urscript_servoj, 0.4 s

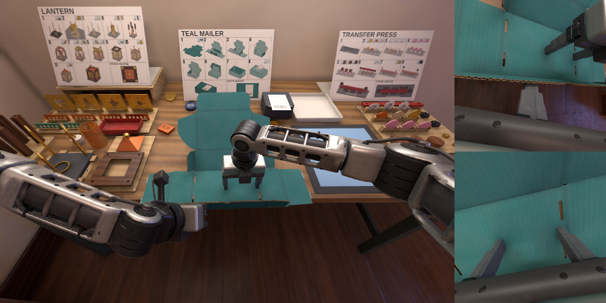R joints 64 16 -88 83 65 -82 63, 432 -24 835, 1 0 -100, 11 -99 0, 87. L joints 71 44 -120 137 8 -66 118, 324 83 877, 53 -32 -78, -9 -94 32, 0. Torso joints 465. Base. Head 3 48. Camera 117 4 1336, 67 4 -74, 5 -100 0
servoj([1.1094, 0.2723, -1.5296, 1.4543, 1.1322, -1.4357, 1.0971]) # right
rq_move(53) # right
servoj([1.2432, 0.7727, -2.0930, 2.3867, 0.1312, -1.1483, 2.0559]) # left
rq_move(255) # left
set_torso([0.465])
set_base([0.000, 0.000, 0.0000])
set_head([0.0523, 0.8374])

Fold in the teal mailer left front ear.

servoj([1.0916, 0.2696, -1.5416, 1.4346, 1.1271, -1.4150, 1.0788]) # right
rq_move(52) # right
servoj([1.3706, 1.0504, -2.2160, 2.3356, 0.4072, -0.5912, 1.8621]) # left
set_torso([0.464])
set_head([0.0543, 0.8366])
